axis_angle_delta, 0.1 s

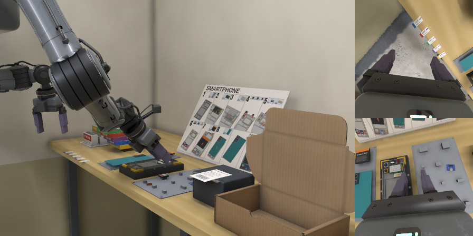R 469 -191 886, 70 -2 -72, -3 -100 0, 36. L 273 243 928, 12 3 -99, 59 -81 5, 94. Base. Camera -178 -1126 1180, 60 79 -15, 80 -60 0

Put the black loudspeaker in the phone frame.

right position: -1.5 -2.7 -0.7; rotation: 0.16 0.99 -0.01 0.5
left position: 0.0 0.0 0.0; rotation: 0.99 -0.15 0.06 0.1
base: 0.0 0.0 0.0
